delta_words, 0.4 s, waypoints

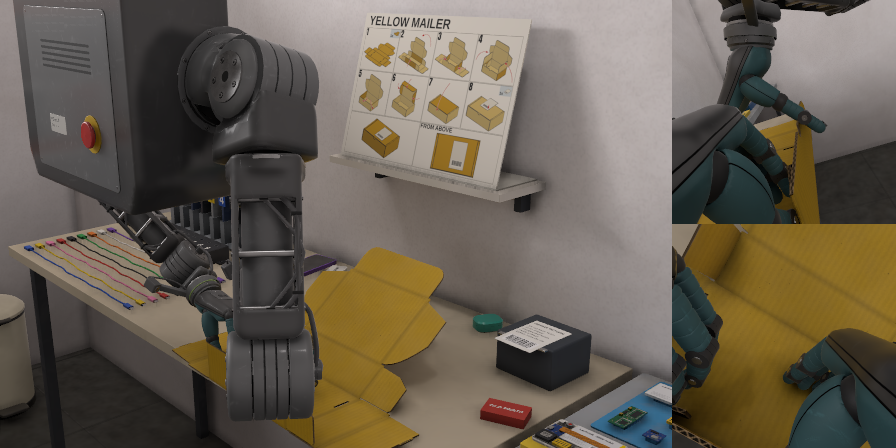R -113 642 1251, -33 93 -12, 72 34 60, 96, tips 15 -14 122, 21 102 125, 4 106 125, -13 108 121. L -191 640 1317, 14 86 -48, -73 42 54, 13, tips 15 -32 125, 20 -58 125, 4 -61 125, -12 -62 122. Base. Camera 1440, 0 29 96, 100 1 0

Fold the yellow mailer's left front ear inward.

R left 2 down 12 near 2 tipnear 1 ccw 1 tipleft 2t500505501i500504499m502521495r500500500 L left 8 up 4 away 8 tipnear 1 ccw 2 open 3t500501500i501494502m500500500r500500500 B500500500
